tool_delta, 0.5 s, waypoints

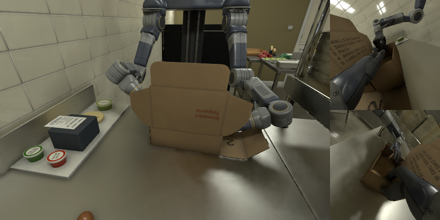R -35 353 580, 12 99 -7, 96 -14 -26, 5, tips 15 41 123, 23 60 124, 6 61 124, -10 44 57, -22 42 51. L 180 388 544, -49 85 21, 87 49 2, 30, tips 56 -104 74, 26 -143 96, 5 -153 102, -18 -145 98, -40 -122 87. Base. Camera 404, 0 46 89, 100 0 0

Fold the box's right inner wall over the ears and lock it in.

R500508499500506502510t501495500i500505500m500505500r499500500l501499500 L501500502500502499500t500500500i500500500m500500500r500500500l500496492 B500500500
